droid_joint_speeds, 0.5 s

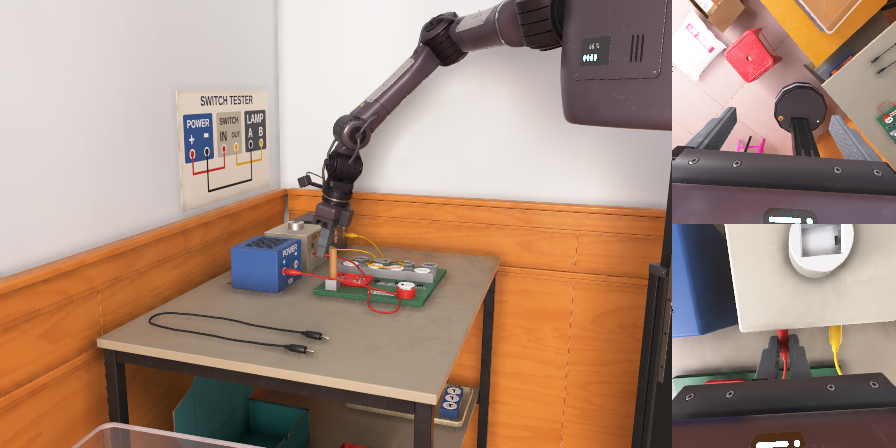R joints 70 87 -115 80 -34 -3 127, 354 -621 49, 19 -16 -97, -65 -76 0, 11. L joints 155 22 -140 91 -77 57 138, 486 203 523, 0 0 -100, 0 -100 0, 110. Torso joints 841. Base. Camera 814 724 413, -34 -92 -21, -94 34 0

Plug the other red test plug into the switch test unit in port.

[-0.01, -0.07, 0.01, -0.12, -0.02, 0.06, -0.01, 1.00, -0.01, -0.02, 0.00, -0.02, 0.00, 0.01, 0.00, 0.00, 0.000, 0.000, 0.000, -0.002]
